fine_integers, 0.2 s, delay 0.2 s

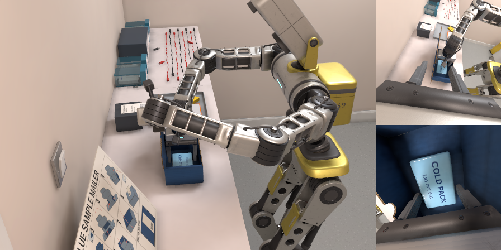R 461 8 900, 0 0 -100, 100 0 0, 83. L 525 195 1184, -1 -82 -57, -100 0 0, 52. Base. Camera 485 1296 1823, -3 -85 -52, -100 6 -4
46118,766,89960,22197,22208,-26,8285,52486,19533,118371,16373,-16421,8528,5243,0,0,0

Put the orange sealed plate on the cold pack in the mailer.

46115,777,93075,22200,22209,-25,8285,52488,19533,118369,16372,-16421,8531,5243,-5,-5,-2
